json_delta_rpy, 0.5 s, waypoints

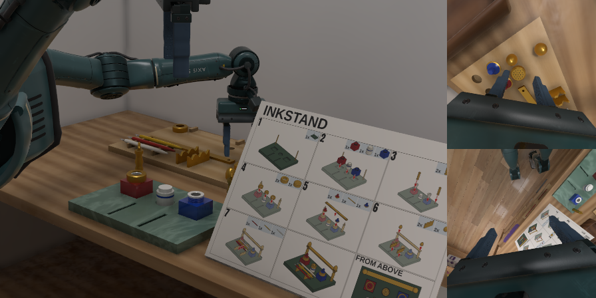R 332 -117 401, 0 0 -100, 0 100 0, 110. L 552 467 64, 0 -1 -100, -100 7 0, 50. Base. Camera 213 -1132 613, 17 93 -32, 98 -17 3

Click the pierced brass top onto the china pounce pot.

{"right": {"position": {"x": -0.2, "y": 0.1, "z": 0.0}}, "left": {"position": {"x": 6.2, "y": 4.2, "z": -6.6}, "rotation": {"roll": 0.4, "pitch": -0.4, "yaw": 3.0}}}
